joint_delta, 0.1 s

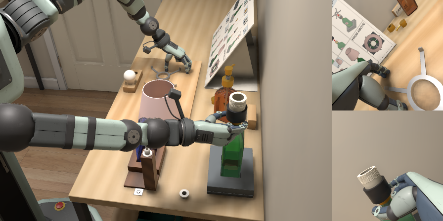R joints 90 -17 47 46 -8 24 30, 661 243 989, 25 95 -21, 97 -25 -1, 29, tips 13 10 104, 12 67 105, 5 37 62, -8 34 55. L joints 135 64 -51 84 -39 1 -46, 308 639 802, 1 -1 -100, -95 -30 -1, 70, tips 12 2 105, 20 -81 106, 5 -81 105, -9 -34 55. Torso joints 727. Base. Camera 829 -372 1545, -38 67 -64, 89 46 -5

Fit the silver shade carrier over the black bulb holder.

R500500500499500500500499t500499500i500500500m500500500r500500500 L508490485514492505501501t500500500i500500500m500500500r500500499 B500500500
